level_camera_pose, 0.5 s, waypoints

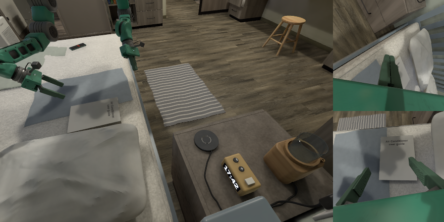R -517 488 595, 60 75 27, 48 -7 -87, 104. L -177 501 773, 27 69 -67, -44 -53 -72, 0. Base. Camera 681, 0 73 68, 100 1 0
R371622399560575527548493413104 L456625443527569433456447428000 B500500500

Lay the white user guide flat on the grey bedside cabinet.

R358621394559578521535498406104 L443624426521572434413484454000
